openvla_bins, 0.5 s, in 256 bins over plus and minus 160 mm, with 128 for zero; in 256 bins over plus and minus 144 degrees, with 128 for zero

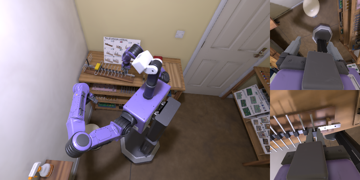R -94 -197 1485, -6 55 83, 97 21 -7, 15. L -337 112 998, -5 55 83, 59 -65 47, 94. Base. Camera 1233, 6 -55 -83

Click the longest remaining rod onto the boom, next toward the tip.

127 134 137 128 128 128 0 128 128 128 128 128 128 255 128 128 128
